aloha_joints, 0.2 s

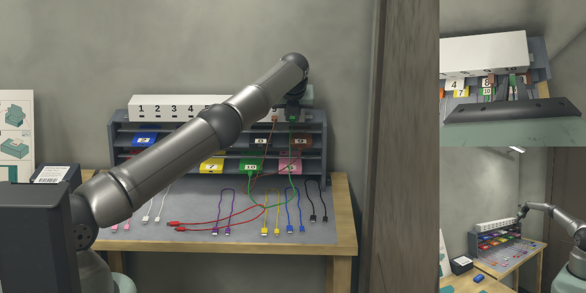R joints 50 74 65 32 -45 58 -26, 757 -418 236, 59 1 -81, 1 -100 0, 15. Torso joints 588. Camera -1126 -413 978, 91 10 -40, 9 -100 -3
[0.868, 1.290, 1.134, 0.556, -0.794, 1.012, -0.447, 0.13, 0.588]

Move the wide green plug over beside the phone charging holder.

[0.800, 1.331, 1.141, 0.426, -0.789, 1.022, -0.492, 0.00, 0.588]
